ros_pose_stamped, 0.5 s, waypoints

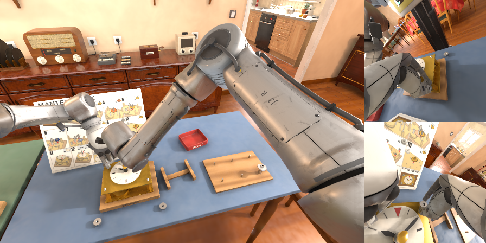R 643 -16 97, 3 -3 -100, 81 -59 4, 9, tips 15 31 134, 17 65 134, 7 48 75, -11 43 67. L 642 128 97, -3 -1 -100, 88 47 -3, 8, tips 16 -33 134, 17 -67 135, 7 -47 76, -11 -44 68. Base. Camera 141 -24 637, 76 -23 -61, -28 -96 0
right_pose: {position: {x: 0.6429, y: -0.0157, z: 0.0971}, orientation: {x: 0.890, y: 0.455, z: 0.007, w: 0.019}}
right_gripper: {position: 0.0094}
right_thumb: {thumb_x: 0.0153, thumb_y: 0.0306, thumb_z: 0.1342}
right_index: {index_x: 0.0169, index_y: 0.0649, index_z: 0.1345}
right_middle: {middle_x: 0.0071, middle_y: 0.0475, middle_z: 0.0754}
right_ring: {ring_x: -0.0105, ring_y: 0.0434, ring_z: 0.0667}
left_pose: {position: {x: 0.6420, y: 0.1285, z: 0.0969}, orientation: {x: -0.517, y: -0.856, z: 0.011, w: 0.011}}
left_gripper: {position: 0.0082}
left_thumb: {thumb_x: 0.0156, thumb_y: -0.0326, thumb_z: 0.1338}
left_index: {index_x: 0.0173, index_y: -0.0669, index_z: 0.1352}
left_middle: {middle_x: 0.0069, middle_y: -0.0470, middle_z: 0.0764}
left_ring: {ring_x: -0.0106, ring_y: -0.0439, ring_z: 0.0681}
base: {forward: 0.0000, left: 0.0000, turn_left: 0.000}

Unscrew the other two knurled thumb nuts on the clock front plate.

right_pose: {position: {x: 0.6429, y: -0.0157, z: 0.0971}, orientation: {x: 0.499, y: 0.866, z: 0.015, w: 0.010}}
right_gripper: {position: 0.0000}
right_thumb: {thumb_x: 0.0164, thumb_y: 0.0482, thumb_z: 0.1296}
right_index: {index_x: 0.0188, index_y: 0.0524, index_z: 0.1305}
right_middle: {middle_x: 0.0072, middle_y: 0.0477, middle_z: 0.0696}
right_ring: {ring_x: -0.0105, ring_y: 0.0443, ring_z: 0.0627}
left_pose: {position: {x: 0.6419, y: 0.1290, z: 0.0972}, orientation: {x: 0.036, y: -0.999, z: 0.012, w: -0.001}}
left_gripper: {position: 0.0000}
left_thumb: {thumb_x: 0.0166, thumb_y: -0.0483, thumb_z: 0.1289}
left_index: {index_x: 0.0191, index_y: -0.0500, index_z: 0.1292}
left_middle: {middle_x: 0.0070, middle_y: -0.0471, middle_z: 0.0708}
left_ring: {ring_x: -0.0106, ring_y: -0.0450, ring_z: 0.0630}
base: {forward: 0.0001, left: 0.0001, turn_left: 0.001}
